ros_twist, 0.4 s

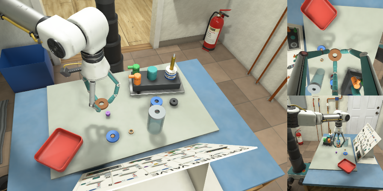R 596 -132 922, 0 -1 -100, -90 43 0, 42, tips 0 -28 198, 23 14 199, -24 14 199. Base. Camera 1054 -147 1484, -61 23 -76, 30 95 5

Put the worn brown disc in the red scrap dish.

twist: {linear: {x: 0.083, y: -0.215, z: -0.071}, angular: {x: 0.01, y: -0.01, z: -0.46}}
gripper: {position: 0.027}
thumb: {thumb_x: 0.000, thumb_y: 0.000, thumb_z: 0.000}
index: {index_x: 0.000, index_y: 0.000, index_z: 0.000}
middle: {middle_x: 0.000, middle_y: 0.000, middle_z: 0.000}
cmd_vel: {linear: {x: 0.000, y: 0.000}, angular: {z: 0.000}}
